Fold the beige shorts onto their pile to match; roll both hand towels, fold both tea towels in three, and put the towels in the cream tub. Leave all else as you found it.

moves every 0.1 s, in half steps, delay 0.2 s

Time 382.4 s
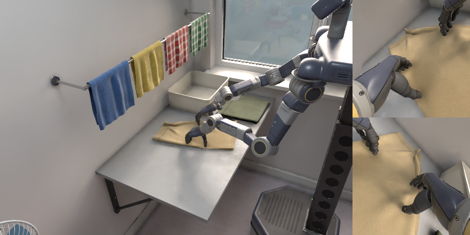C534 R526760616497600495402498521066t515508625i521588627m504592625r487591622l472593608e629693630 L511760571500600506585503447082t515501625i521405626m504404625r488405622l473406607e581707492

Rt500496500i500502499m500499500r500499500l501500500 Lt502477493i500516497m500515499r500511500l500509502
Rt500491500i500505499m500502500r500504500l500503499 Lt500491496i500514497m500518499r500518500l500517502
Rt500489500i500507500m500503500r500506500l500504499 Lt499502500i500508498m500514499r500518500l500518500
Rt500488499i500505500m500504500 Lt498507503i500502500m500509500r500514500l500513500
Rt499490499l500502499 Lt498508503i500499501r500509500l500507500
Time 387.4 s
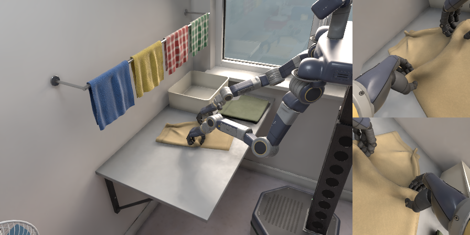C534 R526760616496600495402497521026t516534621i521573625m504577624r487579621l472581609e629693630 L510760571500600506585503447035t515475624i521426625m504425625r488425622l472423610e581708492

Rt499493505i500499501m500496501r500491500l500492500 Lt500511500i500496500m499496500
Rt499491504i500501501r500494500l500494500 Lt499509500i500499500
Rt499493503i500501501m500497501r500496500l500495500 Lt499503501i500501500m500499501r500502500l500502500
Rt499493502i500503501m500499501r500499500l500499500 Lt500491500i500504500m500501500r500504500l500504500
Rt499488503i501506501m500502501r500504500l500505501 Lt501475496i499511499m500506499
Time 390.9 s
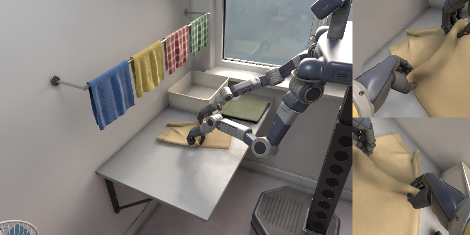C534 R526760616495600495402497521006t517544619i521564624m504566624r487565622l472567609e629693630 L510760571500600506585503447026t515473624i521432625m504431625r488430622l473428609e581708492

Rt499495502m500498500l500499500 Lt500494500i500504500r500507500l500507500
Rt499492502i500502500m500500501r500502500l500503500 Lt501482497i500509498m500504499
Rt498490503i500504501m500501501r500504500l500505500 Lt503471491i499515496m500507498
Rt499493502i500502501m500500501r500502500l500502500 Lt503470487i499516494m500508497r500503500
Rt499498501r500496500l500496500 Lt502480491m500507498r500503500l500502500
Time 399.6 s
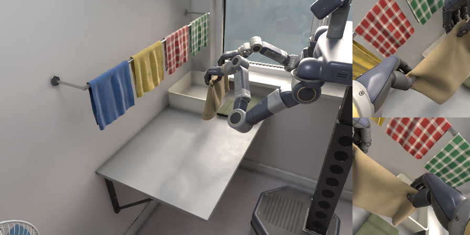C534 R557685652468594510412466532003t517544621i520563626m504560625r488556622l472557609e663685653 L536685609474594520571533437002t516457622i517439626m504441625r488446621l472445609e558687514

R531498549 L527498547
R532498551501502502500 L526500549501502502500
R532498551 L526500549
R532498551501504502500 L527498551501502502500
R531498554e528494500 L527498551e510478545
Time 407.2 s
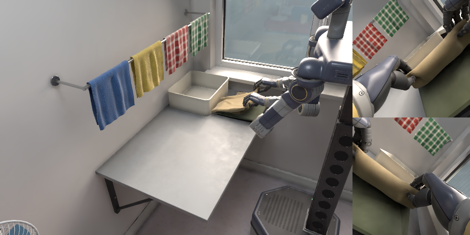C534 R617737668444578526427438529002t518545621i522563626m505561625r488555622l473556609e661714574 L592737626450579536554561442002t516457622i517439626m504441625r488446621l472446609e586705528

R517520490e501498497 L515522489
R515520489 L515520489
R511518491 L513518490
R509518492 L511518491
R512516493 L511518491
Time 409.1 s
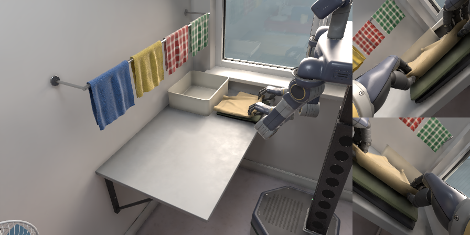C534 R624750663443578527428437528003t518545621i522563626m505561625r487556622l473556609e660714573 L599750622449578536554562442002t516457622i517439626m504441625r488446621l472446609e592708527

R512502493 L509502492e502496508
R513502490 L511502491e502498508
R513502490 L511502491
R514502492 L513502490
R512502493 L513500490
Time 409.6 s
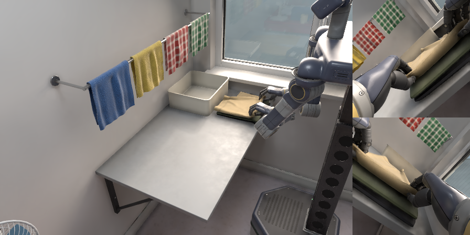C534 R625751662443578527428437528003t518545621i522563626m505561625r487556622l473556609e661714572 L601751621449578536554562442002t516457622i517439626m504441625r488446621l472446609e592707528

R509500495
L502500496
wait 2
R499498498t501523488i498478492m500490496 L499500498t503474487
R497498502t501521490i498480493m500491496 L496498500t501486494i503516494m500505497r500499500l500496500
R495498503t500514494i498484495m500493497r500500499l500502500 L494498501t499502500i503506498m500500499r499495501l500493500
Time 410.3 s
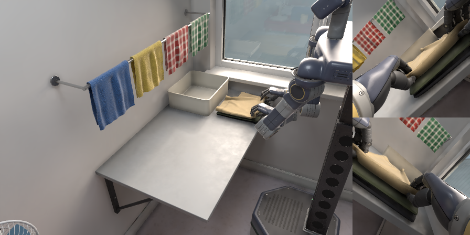C534 R627751661443578527428437528003t518545621i522563626m505561625r487556622l473556609e661714571 L603751620449578537554562442002t516457622i517439626m504441625r488446621l472446609e593708528

R497498502t498499500i499493498m500498499r500505499l499506500 L495498503t498510502i503499499m500497500r499492501l500492500
R496496500t497487503i500500499m499502500r500508500l499509500 L495496503t498513502i502497499m500495500r500491500l500492500
R496496500t497487503i500500499r500506500l500507500 L496496500t498511502r500494500
R497496499t498484502i500506500m500506500r500507500l500508500 L497496499t499512500i501494500m500494500r500494500l500494500
R497494499t499491500i500503500m500503500r500503500l500503500 L499496498t499511500
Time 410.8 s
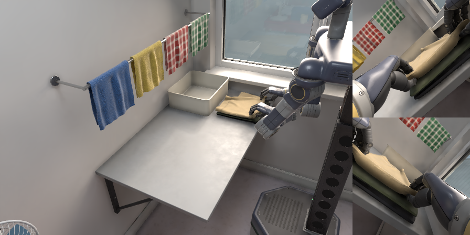C534 R626751662443578527428437529007t517539623i521562626m504562626r487560621l472562609e661714572 L602751620449578536554562442013t515466624i521438625m504438625r487438622l472437609e593708528

Rt500490500i500506500m500506500r500507500l500506500 L499496498t499513500i500494500m500495500r500495500l500494500
R499496498t500494500i500502500m500502500r500503500l500503500 L499496498t499512500m500496500r500496500l500495500
R499494498t500490500i500507500m500507500r500507500l500507500 L499496498t500513500i499495500m500495500r500494500l500494500
R499494498i500504500m500504500r500503500l500504500 L500496500t500513500i499495500m500495500r500495500l500494500
R501494497t500489499i500507500m500507500r500507500l500507500 L502496499t500513500i500494500m500494500r500494500l500494500
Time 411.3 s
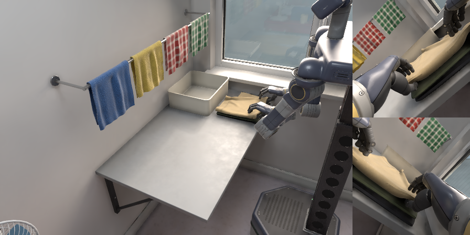C534 R626750662443578527428437529029t515524624i521568625m504568626r487569622l472571609e661714571 L601750621449578536554562442032t515478624i522430625m504431625r487430622l472429609e592708528

R501494497i500504500m500504500r500504500l500504500 L501496497t500513500i500495500m500495500r500495500l500495500
R502494499t500490500i500506500m500506500r500507500l500506500 L501496497t501513500i500495500m500495500r500495500l500495500
R502494499t500493500 L502496496t501513500i500495500m500494500r500495500l500495500
R503494498t500493500i500505500m500505500r500505500l501505500 L504496495t501512500m500496500r500496500
R504494495t500494500i500505500m500505500r500504500l501505500 L506496494t501512500i500495500m500495500r500495500l501497500
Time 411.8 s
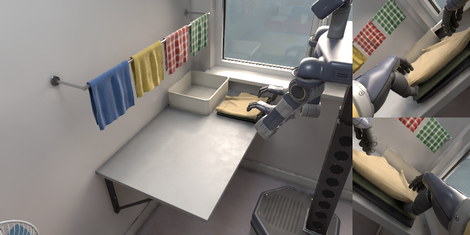C534 R626748662443578527428437529049t515512624i521576625m504576626r487577622l472579609e661714571 L601748621449578536554562442051t515488623i521423625m504423625r487422622l472420609e592708528

R508492493t500495500i500505500m500505500r500504500 L509496492t500510500m500497500l500497500
R513490490i500505500m500505500r500505500l500505500 L513496490t500510500i500495500m500496500r500496500l501498500
R515490489t500502501 L510498494t500506500r500497500
R513492490 L505496497t500494500m500498500l501499500
R508494493t500503501 Lt500491500l500499500
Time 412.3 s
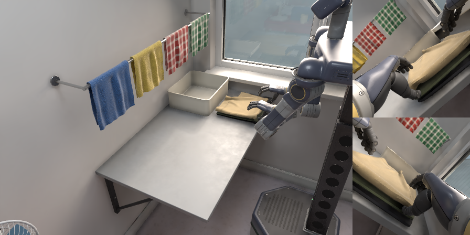C534 R627747661443578527428437529065t515504624i521584625m504584626r487584622l473587609e661713570 L602747620449578536554561442070t515501624i521416625m504416625r487415622l472414609e592708527

Rt500502500 Lt500492500l500499500
Ll499498500
hold
Ll500499500
hold
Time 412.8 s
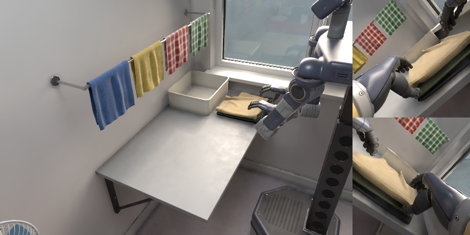C534 R629746660443578527428437529063t515508624i521586625m504586626r487586622l472589609e660713570 L603747620449578536554562442064t515493624i521414625m504414625r487413622l472411609e592708527

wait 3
L495498484t500499500i500501500m500501500r500501500l500501500
L490500471
L486500464
R501496497 L484500461e489508458
R502494496 L480498458e487506454
R505490497 L475498457e485506451
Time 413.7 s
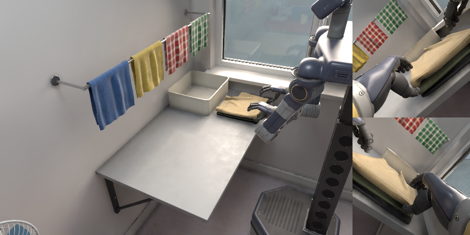C534 R629746660443578527428437529063t515508624i521586625m504586626r487586622l472589609e660713570 L601747615449578536554562442063t515492624i521415625m504415625r487414622l473412609e591710521

R508484493 L469492451e476500447
R509480492 L463482445501498502500e460490451
R508476493 L455472438e440474456
R507474496 L447462433
R501472497 L441454430
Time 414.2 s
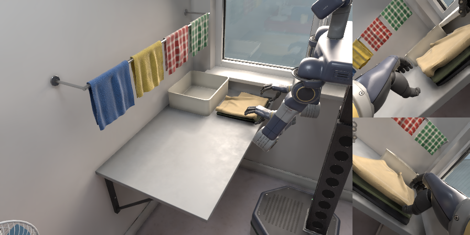C534 R630743659443578527428437529063t515508624i521586625m504586626r487586622l472589609e660713569 L593745602449578537554562443063t515492624i521415625m504415625r487414622l473412609e584710507

R492468498 L439452431
R483464498 L442450436
R477460497 L446450443t500498500i500502500r500502500l500502500
R472456495 L450452450500502500500t500493500i500504500m500501500
R469454495501500502500 L454456453503506501500t500496500m500503500r500503500l500503500
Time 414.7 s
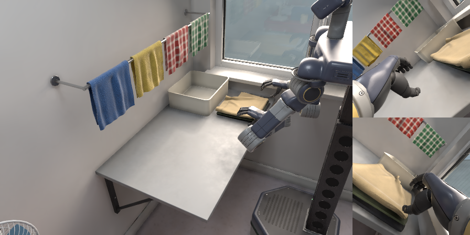C534 R629734659443578527428437529063t515508624i521586625m504586626r487586622l472589609e659712568 L578732584449578537554562443063t515492624i521415625m504415625r487414622l473412609e565696494

R469454495 L456458456505508501500t500490500i500505500m500503500
R466454494501498502500t500502500i500498500m500498500r500498500l500498500 L455456459505506501500t499499500i500502500m500503500r500503500l500503500
R467454491501494502500t501507500i500496500l500497500 L455456459504506500500t500495500i500503500
R466456490500490504500t500503500i500497500m500497500r500497500l500499500 L456456461504508500500t500501500m500504500r500503500l500503500e494418430
R464454486501486506500t500506500i500496500r500497500l500497500 L458456464504508500500t500496500i500502500m500501500e503418429
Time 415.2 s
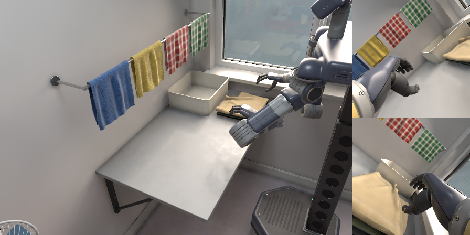C534 R620722658442577526428437528063t515508624i521585625m504586626r487586622l473588609e661712566 L565720571451576542550564442050t515484624i521420625m504418625r487418622l473416609e553675478

R461454481500486504500t501516498i499491499m500494499r500495500l500495500 L457456465504506500500t500500501i500502500m500503500r500503500l500503500e507414440
R456452477500486504500t500502500i500498500m500499500 L456454468505506501500t500495500i500503500m500501500l500502500e524424430
R454452473500486507500t500511498i500493499m500494499r500495500l500496500 L457454470505508501500t501487498i500507499m500504499r500504500l500503500e546440420
R452452470500488507500t499496500i500500501m500497500l500499500 L460454470505508501500t500498500i500501500m500501500e560456417
R449452467500488504500t500504500i500497500m500499500r500496500l500496500 L462454474504506500500t500491499i500505500m500504500r500503500l500503500e554456434
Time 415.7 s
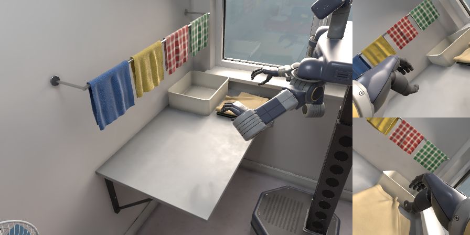C534 R608709653437575519427434519042t516521624i521577625m504580625r487580622l473582610e665713570 L552708561454574548547567442045t515482625i521423625m504421625r487422622l473421609e555652459

R445450465500486504500t501513498i500493499m500497500r500497500e510508513 L461454476504506500500t499506501i500500501r500502500e540444458
R442450464500486507500t500501501i500496500m500495500r500496500l500497500e518508531 L459452482507508500500t500497500i500502500m500501500r500503500l500503500e534440471
R441450462499486505500l500497500e524510542 L460452484507508500500t501491498i500505499m500503499e539458471
R445452460500488504500m500497500r500498500e517508546 L465456488504506500500t500502500i500501500m500503500e545488467
R469468474502494503500 L479472491e532504475
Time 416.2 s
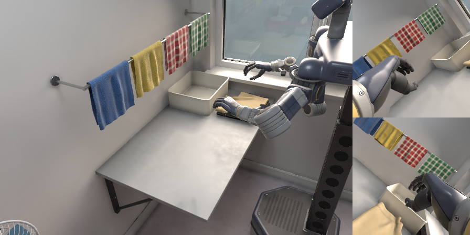C534 R593695643431572511429431510029t516529623i521570625m504575625r487575622l473577609e669715576 L541695554458572555542570442035t515476624i521428625m504426625r487426622l473424609e568637443

Lm500501501e511506491
L502498499501500502500
Li500499500
R501500502
hold
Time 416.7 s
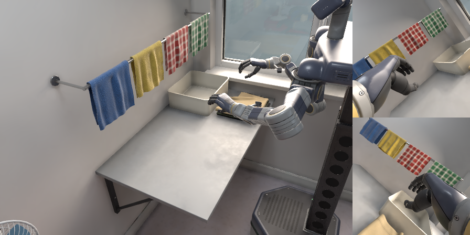C534 R585689637430571507430429506035t515522625i521572625m504572625r487573622l473575609e671716582 L535689552459571558541571442034t515478624i521429625m504428625r487428622l472426609e574636439

L503498501
hold
R505500501
hold
R504500502
hold
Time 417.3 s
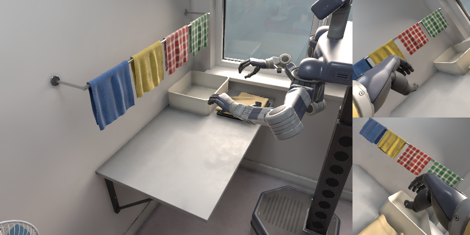C534 R585689637430571507430429506035t515522625i521572625m504572625r487573622l473575609e671716582 L535689552459571558540571442035t515478624i521428625m504428626r487428622l472426609e574636439

R503500501
hold
B500502500
B502507500
B504514500
B506522500
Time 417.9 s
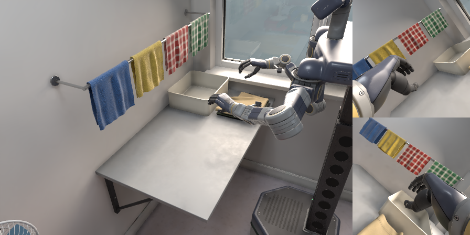C534 R585689637429571507430429506035t515522625i521572625m504572625r487573622l473575609e671716582 L535689552459571558540571442035t515478624i521428625m504428626r487428622l472426609e574636438

B507530500
B509537501
B511543501
B512548500
B513553500
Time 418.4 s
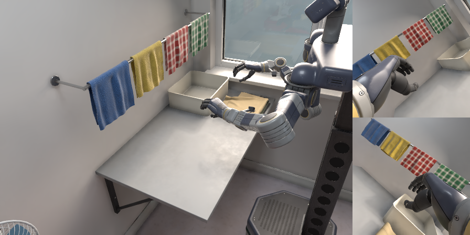C534 R573689626429570507430429506035t515522625i521572625m504572625r487573622l473575609e661716572 L524689540459571558541571442035t515478624i521428625m504428626r487428622l472426609e564636428

B515557501
B516560501
B516562501
B516564500
B516565500
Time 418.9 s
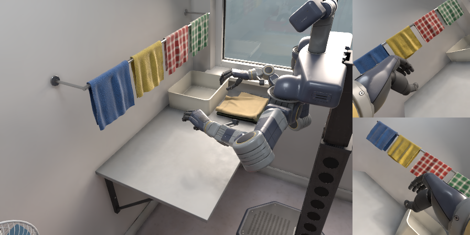C534 R550689602429571507430429506035t515522625i521572625m504572625r487573622l473575609e639716550 L501689517459571558541571442035t515478624i521428625m504428626r487428622l472426609e543636406

B516564501
B515562501
B515560501
B514557501
B513552500
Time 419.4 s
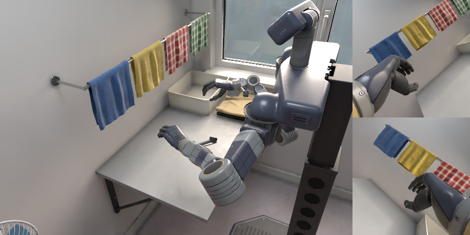C534 R524689575430571507430429505035t515522625i521572625m504572625r487573622l473575609e613716523 L475689490459571558541571442035t515478624i521428625m504428626r487428622l472426609e518636379

B512547500
B511542501
B509536501
B507529500
B506522500
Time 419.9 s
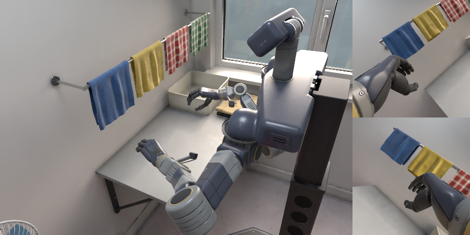C534 R505689555430571507430429505035t515522625i521572625m504572625r487573622l473575609e593716502 L456689469459571558541571443035t515478624i521428625m504428626r487428622l472426609e498636358

B504515500
hold
hold
hold
hold
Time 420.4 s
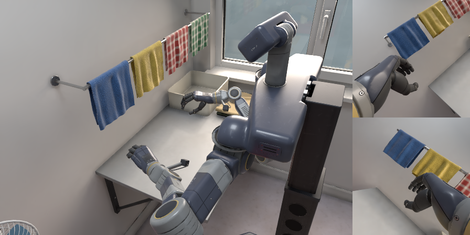C534 R499689548430571507429429505035t515522625i521572625m504572625r487573622l473575609e585716494 L450689463459571558541571443035t515478624i521428625m504428626r487428622l472426609e490636350

hold
hold
hold
hold
hold
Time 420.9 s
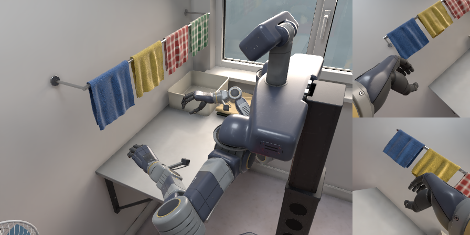C534 R499689549429571507430429505035t515522625i521572625m504572625r487573622l473575609e586716494 L450689463459571557541571443035t515478624i521428625m504428626r487428622l472426609e490636350

R503502501 L503500501
R503510501e501510502 L503510501e498510501
R502524499e499526503 L502524499e498524501
R502536499e498538501 L502536499e500538500
R503546501e500540496 L502546499e500550500
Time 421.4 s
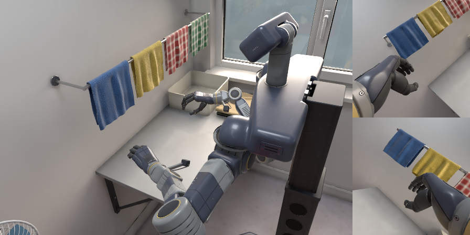C534 R499691549429571507430429505035t515522625i521572625m504572625r487573622l473575609e586717494 L450691463459571557541571442035t515478624i521428625m504428626r487428622l472426609e490637350

R503550501e500540493 L503548501e500552500
R503546501e500540496 L503544501e498548501
R503540501e500540500 L503540501e498540501
R502536499e499540503 L503536501e498536501
R503536501e499540503 L503536501e500538500
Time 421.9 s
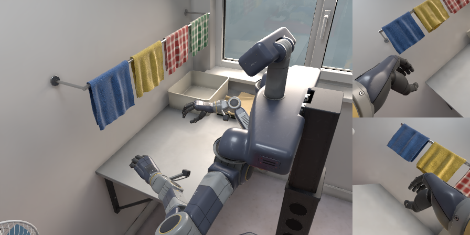C534 R499704549429571507430429505035t515522625i521572625m504572625r487573622l473575609e585728493 L450704463459571557541571443035t515478624i521428625m504428626r487428622l472426609e490650350

R504538500e501540502 L503538501e500540500
R502540499e501540502 L502538499e500540500
R502534499e501540506 L502534499e500534500
R503522501e501538513 L503522501e500520500
hold
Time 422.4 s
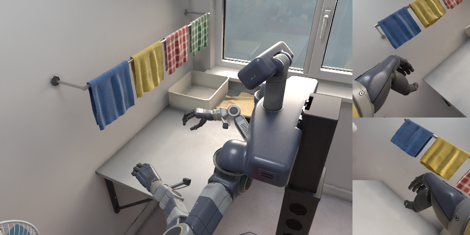C534 R499715549429571506430429505035t515522625i521572625m504572625r487573622l473575609e586739493 L450715463459571557541571443035t515478624i521428625m504428626r487428622l472426609e490661350

L503498501
hold
hold
R503500501
hold
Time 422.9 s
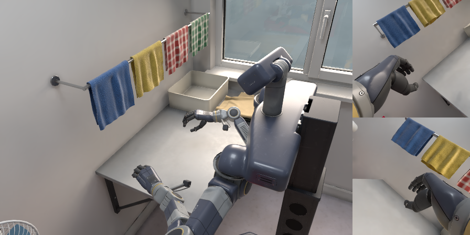C534 R499716549429571507430429505035t515522625i521572625m504572625r487573622l473575609e586744494 L450716463459571557541571442035t515478624i521428625m504428626r487428622l472426609e490664350

R501500502
R498500501496500500500
R496498500491502501500
R492496502488504500500
R489496504487504498500
R485496506484504500500
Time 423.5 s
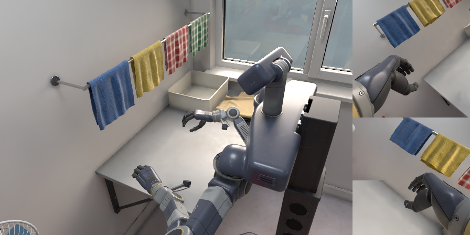C534 R498716549429571504430429509035t515522625i521572625m504572625r487573622l473575609e586744495 L450716463459571557541571442035t515478624i521428625m504428626r487428622l472426609e490664350

R482494506479504500500
R480494505477506500500
R476492507475508501500
R473488506473508502500
R471488505471508503500
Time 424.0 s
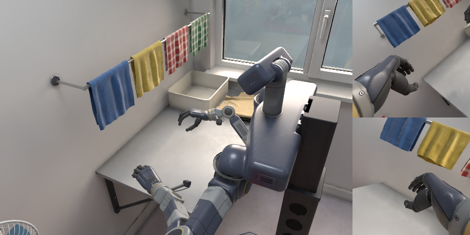C534 R492715550430571494430434526035t515522625i521572625m504572625r487573622l473575609e586745503 L450716463459571557541571442035t515478624i521428625m504428626r487428622l472426609e490664350

R468486505470510501500e503496549
R466484506469510502500e504492555
R465482507468512505500e502490555
R463478503467512507500e499490554
R462476501468510509500e497486555
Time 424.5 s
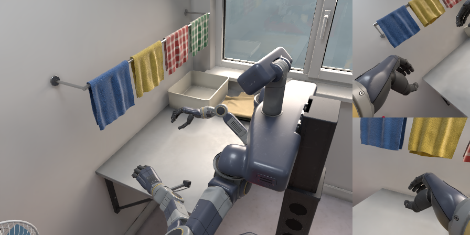C534 R483711551428567480434444549035t515522625i521572625m504572625r487573622l473575609e587743516 L450716463459571557541571442035t515478624i521428625m504428626r487428622l472426609e490664350

R461476500468510509500e494482554
R460474498468510509500e493480555
R459472496468508512500e491478556
R460472495468508512500e490476554
R463472492470506513500e489472553
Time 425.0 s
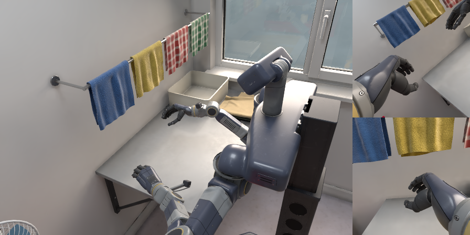C534 R471704551421553468443458571035t515522625i521572625m504572625r487573622l473575609e585739532 L450716463459571557541571442035t515478624i521428625m504428626r487428622l472426609e490664350

R465472488471504514500e490470550
R467474487470502513500e489470548
R469474486470500513500e485468546
R470474485473500513500e486468543
R474476483475498512500e486466540
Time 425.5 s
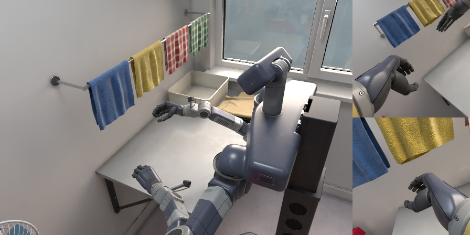C534 R460696547415533459450474582035t515522625i521572625m504572625r487573622l473575609e582731547 L450716463459571557541571442035t515478624i521428625m504428626r487428622l472426609e490664350

R477478484477496511500e486466536
R479480484478496510500e486468531
R483484482480494509500e487470529
R486486483481494507500e487470526
R488488486484494505500e488472523
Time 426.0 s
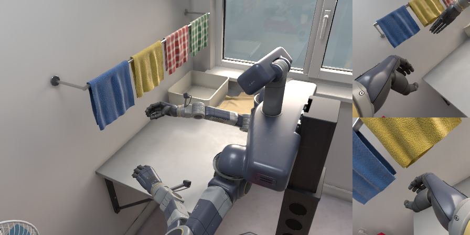C534 R452689542414514451449488585035t515522625i521572625m504572625r487573622l473575609e579722557 L450716463459571557541571442035t515478624i521428625m504428626r487428622l472426609e490664350

R489488485487494505500e488474519
R490492487489494504500e490478515
R494494490489496502500e493482511
R498496492491496501500e494486510
R499496494494498501500e495490507
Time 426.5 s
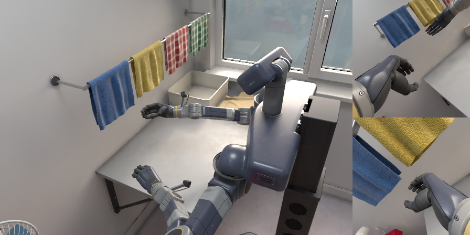C534 R448686538417503444444497583035t515522625i521572625m504572625r487573622l473575609e576715563 L450716463459571557541571442035t515478624i521428625m504428626r487428622l472426609e490664350

R499496498497498502500
hold
hold
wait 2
L497500499501498497500
L489502502501496495500e495508503
